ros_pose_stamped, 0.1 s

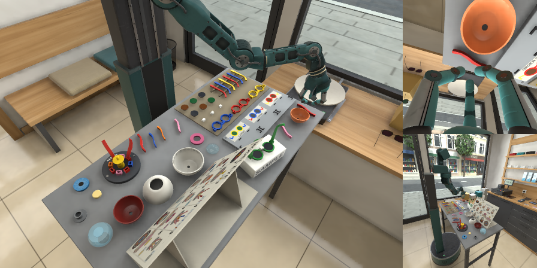R 505 412 66, -1 23 -97, -98 18 6, 22, tips 0 -19 152, 17 10 152, -17 10 152. Base. Camera 697 -514 759, -44 49 -75, 73 68 1
pose: {position: {x: 0.5054, y: 0.4119, z: 0.0658}, orientation: {x: -0.635, y: 0.763, z: 0.094, w: 0.070}}
gripper: {position: 0.0223}
thumb: {thumb_x: 0.0000, thumb_y: -0.0194, thumb_z: 0.1521}
index: {index_x: 0.0168, index_y: 0.0097, index_z: 0.1525}
middle: {middle_x: -0.0169, middle_y: 0.0098, middle_z: 0.1521}
base: {forward: 0.0000, left: 0.0000, turn_left: 0.000}

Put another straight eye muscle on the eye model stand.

pose: {position: {x: 0.4955, y: 0.4172, z: 0.0584}, orientation: {x: -0.737, y: 0.674, z: 0.041, w: 0.032}}
gripper: {position: 0.0221}
index: {index_x: 0.0170, index_y: 0.0096, index_z: 0.1524}
middle: {middle_x: -0.0171, middle_y: 0.0097, middle_z: 0.1521}
